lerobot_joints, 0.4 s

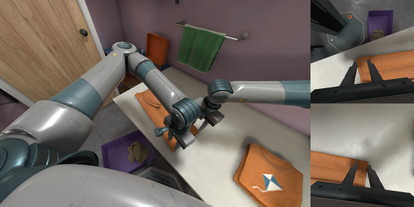R joints 93 32 -102 128 -95 80 136, 453 -110 53, 0 0 -100, -65 -76 0, 40. L joints 90 10 -100 137 83 -84 87, 324 -7 54, 0 0 -100, 65 76 0, 40. Torso joints 627. Base. Head 18 50. Camera 129 23 568, 61 20 -77, 31 -95 0
{"right_j1.pos": 92.6, "right_j2.pos": 32.4, "right_j3.pos": -102.1, "right_j4.pos": 127.9, "right_j5.pos": -95.1, "right_j6.pos": 80.3, "right_j7.pos": 136.0, "right_grip.pos": 31, "left_j1.pos": 89.8, "left_j2.pos": 9.6, "left_j3.pos": -99.6, "left_j4.pos": 136.8, "left_j5.pos": 82.6, "left_j6.pos": -83.5, "left_j7.pos": 87.2, "left_grip.pos": 31, "t1.pos": 627.3, "forward.pos": 0.0, "left.pos": 0.0, "turn_left.pos": 0.0, "pan.pos": 17.9, "tilt.pos": 50.1}

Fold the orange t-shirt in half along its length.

{"right_j1.pos": 90.2, "right_j2.pos": 31.7, "right_j3.pos": -103.8, "right_j4.pos": 127.1, "right_j5.pos": -98.6, "right_j6.pos": 79.1, "right_j7.pos": 136.5, "right_grip.pos": 31, "left_j1.pos": 87.3, "left_j2.pos": 9.2, "left_j3.pos": -102.6, "left_j4.pos": 136.1, "left_j5.pos": 78.6, "left_j6.pos": -83.5, "left_j7.pos": 87.4, "left_grip.pos": 31, "t1.pos": 628.5, "forward.pos": -0.2, "left.pos": 0.1, "turn_left.pos": 0.0, "pan.pos": 17.9, "tilt.pos": 50.1}
